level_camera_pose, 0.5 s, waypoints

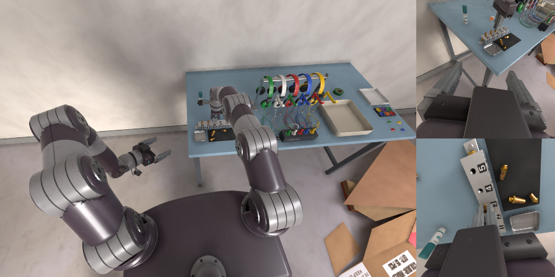R 40 782 635, -2 99 10, -5 10 -99, 7. L -226 694 397, 58 45 68, 75 3 -66, 94. Camera 842, 0 84 54, 100 0 0
R510696409498599510495510401007 L444673349558545568575503434094

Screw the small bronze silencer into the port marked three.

R510696409498599510409502458017
